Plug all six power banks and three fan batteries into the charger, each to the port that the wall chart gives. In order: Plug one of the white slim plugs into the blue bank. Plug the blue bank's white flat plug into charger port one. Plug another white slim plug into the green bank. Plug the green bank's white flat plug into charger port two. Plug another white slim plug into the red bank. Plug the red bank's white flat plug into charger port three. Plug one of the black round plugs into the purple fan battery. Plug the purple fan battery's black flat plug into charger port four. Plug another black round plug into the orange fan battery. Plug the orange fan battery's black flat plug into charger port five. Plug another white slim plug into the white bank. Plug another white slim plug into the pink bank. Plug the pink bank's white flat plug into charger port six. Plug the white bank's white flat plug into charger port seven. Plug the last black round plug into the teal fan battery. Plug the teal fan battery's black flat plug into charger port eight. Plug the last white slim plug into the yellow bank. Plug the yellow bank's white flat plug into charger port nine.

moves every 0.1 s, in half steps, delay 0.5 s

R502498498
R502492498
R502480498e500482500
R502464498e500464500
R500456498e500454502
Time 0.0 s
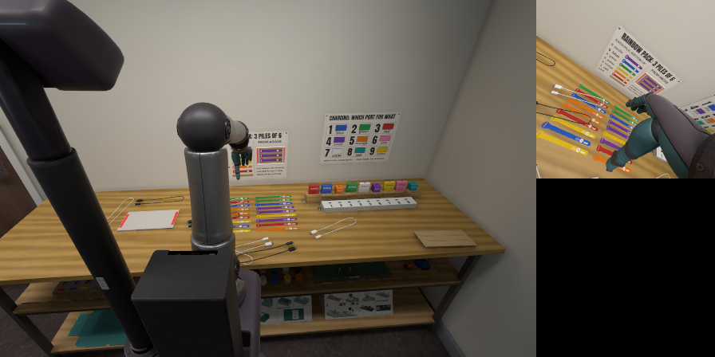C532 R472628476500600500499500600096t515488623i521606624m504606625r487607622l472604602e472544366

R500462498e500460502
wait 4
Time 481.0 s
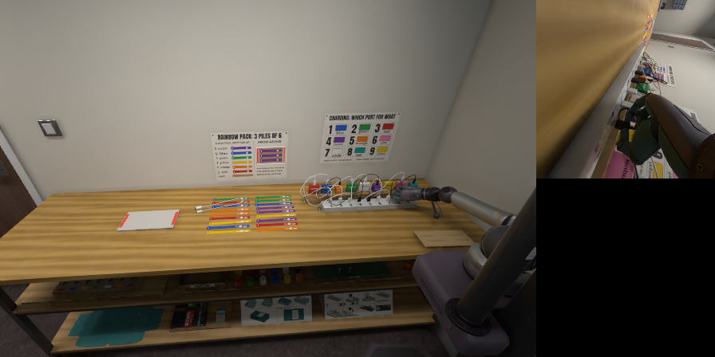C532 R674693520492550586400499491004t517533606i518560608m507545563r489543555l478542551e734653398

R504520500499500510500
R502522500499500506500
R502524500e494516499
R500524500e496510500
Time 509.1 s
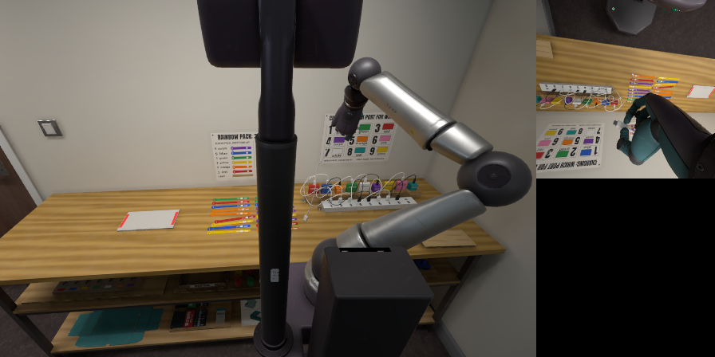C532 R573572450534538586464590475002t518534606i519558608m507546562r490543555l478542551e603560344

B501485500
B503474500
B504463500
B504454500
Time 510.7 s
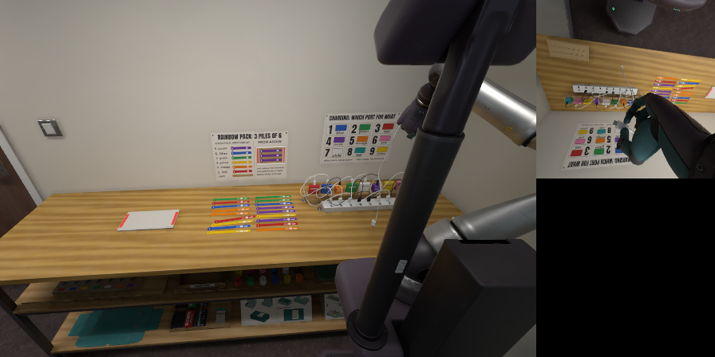C532 R630572455534538586464590475002t518534606i519558608m507546562r490543555l478542551e660560349

B502478500
B501488500
hold
hold
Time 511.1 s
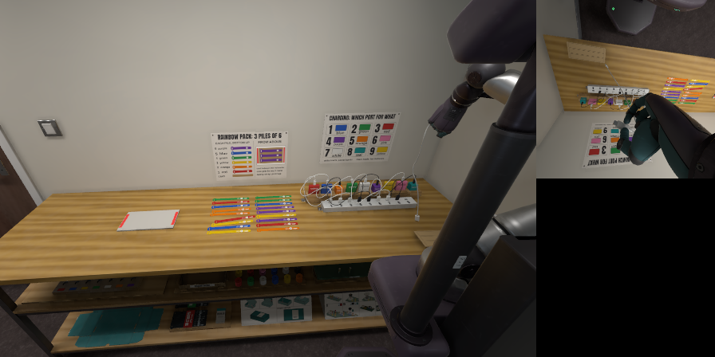C532 R655573457534538586464590475002t518534606i519558608m507546562r490543555l478542551e684560351

hold
hold
hold
hold
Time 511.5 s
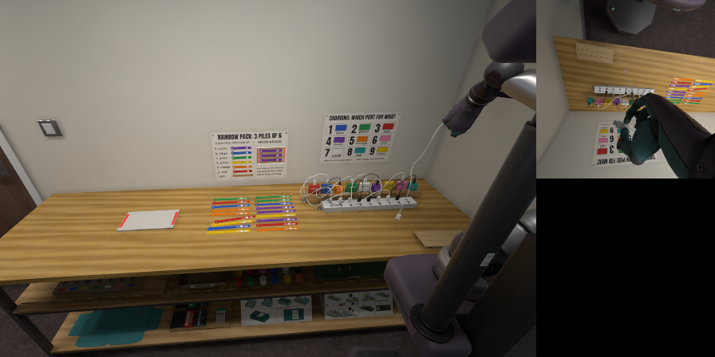C532 R665573458534538586464590475002t518534606i519558608m507546562r490543555l478542551e695559352

hold
hold
hold
hold
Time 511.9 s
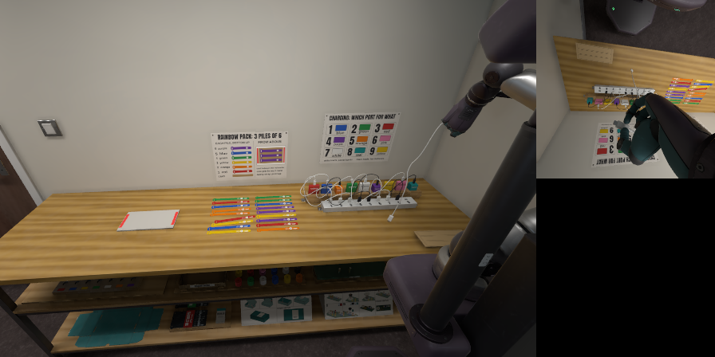C532 R665573458534538586464590475002t518534606i519558608m507546562r490543555l478542551e695560352

hold
hold
hold
hold
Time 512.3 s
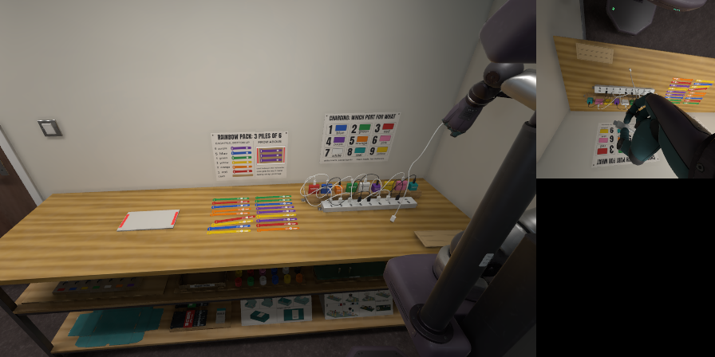C532 R665573458534538586464590475002t518534606i519558608m507546562r490543555l478542551e695560352

Rt502509496
hold
hold
hold
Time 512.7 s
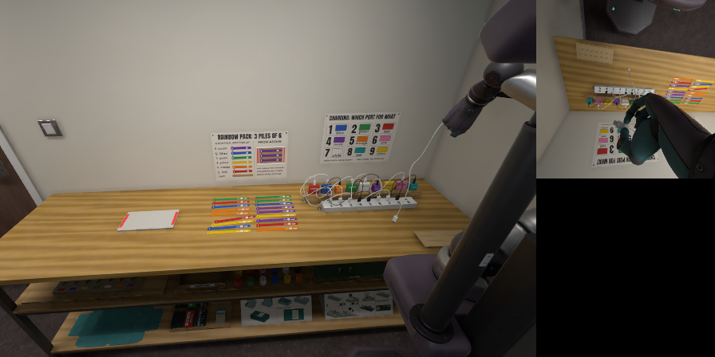C532 R665573458534538586464590475002t518534606i519558608m507546562r490543555l478542551e695560352

hold
hold
hold
hold
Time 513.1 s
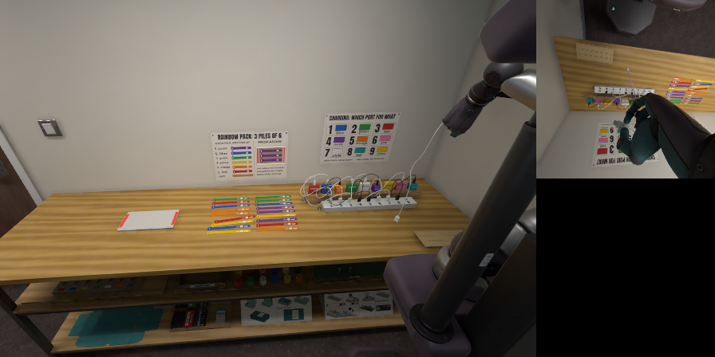C532 R665573458534538586464590475002t518534606i519558608m507546562r490543555l478542551e695560352

Re485488487
Re472478474
R500502498e461472467
R498522502e463476467
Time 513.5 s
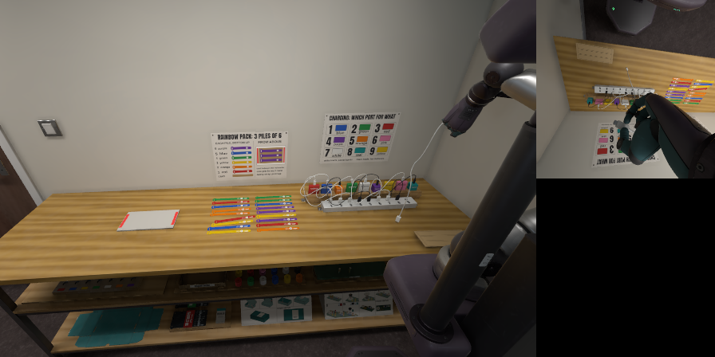C532 R665573458534538586464590475002t518534606i519558608m507546562r490543555l478542551e695560352

R499548508e478486476
R500582520500500502500e493496489
R501608534502500504500e504502506
R502622550502498506500t502510495i501491495e508502523
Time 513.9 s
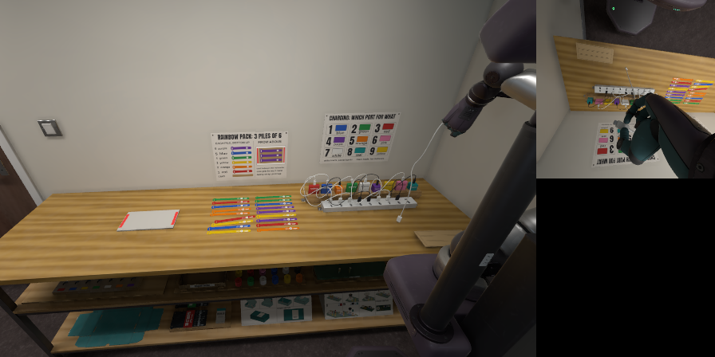C532 R665572458534538586464590475002t518534606i519558608m507546562r490543555l478542551e693558350

R501624564502498506500t502512494i501489494e507500542
R502622574503496508500t503514492i502488492
R503618582503496508500t503516490i503486491
R505616586503494510500t502517489i503485490
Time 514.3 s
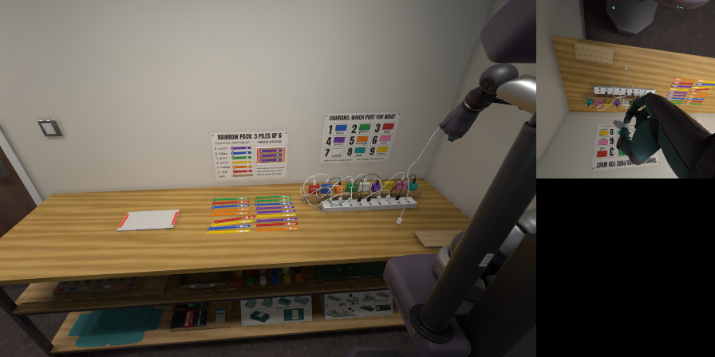C532 R665579459534538586464590475002t518534606i519558608m507546562r490543555l478542551e689555346

R505614590505492512500t503519488i503483488
R507614592505488516500t502519488i504483489
R508612594507486517500
R508612594506486522500
